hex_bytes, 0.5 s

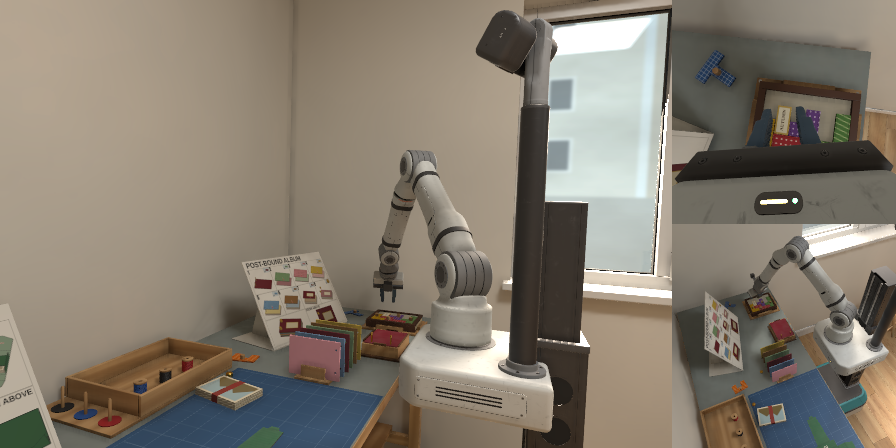R 213 377 1663, 8 85 52, 99 0 -16, 31. Camera 1277, 0 6 100, 100 -3 0

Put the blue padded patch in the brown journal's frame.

8D765F8CCA5B84843AB76
